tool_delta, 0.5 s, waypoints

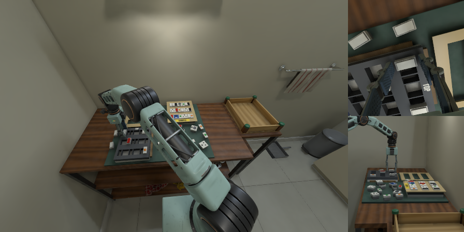R -345 632 499, 0 100 0, -8 0 100, 57. Base. Camera 710, 0 70 71, 100 0 0

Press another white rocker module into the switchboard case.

R544447476500500481500 B500500500
